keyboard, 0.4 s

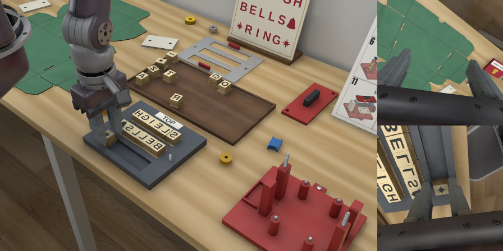R -165 552 612, 1 100 0, -67 0 -74, 30. L -503 344 932, 0 100 0, -95 0 30, 94. Base. Camera 1396, -1 66 75, 100 1 0

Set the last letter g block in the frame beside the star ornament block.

R> d42 r17 w40 e4 j1
